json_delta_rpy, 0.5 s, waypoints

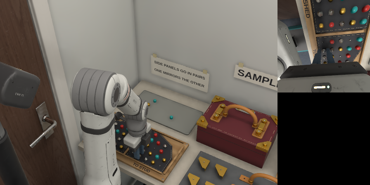R 350 67 837, 0 0 -100, 100 -5 0, 18. Camera -344 -394 1849, 64 41 -65, 50 -86 -5

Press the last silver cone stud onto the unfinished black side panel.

{"arm": {"position": {"x": 0.2, "y": -0.5, "z": 8.2}, "rotation": {"roll": 0.0, "pitch": 0.0, "yaw": 0.5}, "grip": 0.00}}
